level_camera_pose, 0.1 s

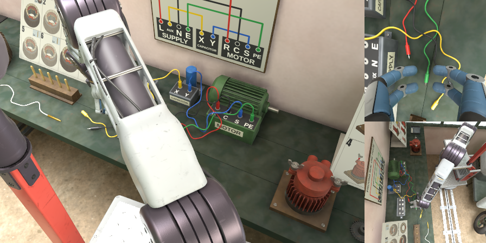R -250 900 836, 19 98 11, -28 16 -95, 27, tips 19 -22 131, 18 22 130, -18 22 130, -18 -22 130. Base. Camera 965, -2 76 65, 100 2 0
R437725459519598511472516405027t500500500i500500500m500500500r500500500 B500500500

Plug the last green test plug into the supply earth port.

R435728460505600502460504409027
